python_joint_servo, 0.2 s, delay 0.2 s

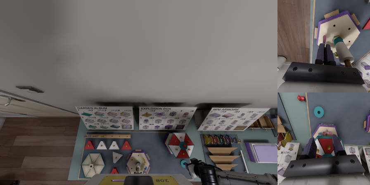R joints -2 74 -91 130 -4 -55 78, 22 -337 214, 0 0 -100, -25 97 0, 48. L joints -26 17 -76 99 -22 -78 -9, -77 5 125, 0 0 -100, 100 0 0, 5. Torso joints 701. Base. Head 0 69. Camera 216 0 994, 36 0 -93, 0 -100 0
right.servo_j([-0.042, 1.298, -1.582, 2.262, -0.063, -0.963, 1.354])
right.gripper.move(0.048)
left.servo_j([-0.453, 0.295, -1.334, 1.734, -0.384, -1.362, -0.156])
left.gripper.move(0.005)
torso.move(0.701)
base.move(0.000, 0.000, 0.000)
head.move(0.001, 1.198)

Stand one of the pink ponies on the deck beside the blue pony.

left.servo_j([-0.448, 0.291, -1.334, 1.710, -0.381, -1.343, -0.155])
left.gripper.move(0.000)
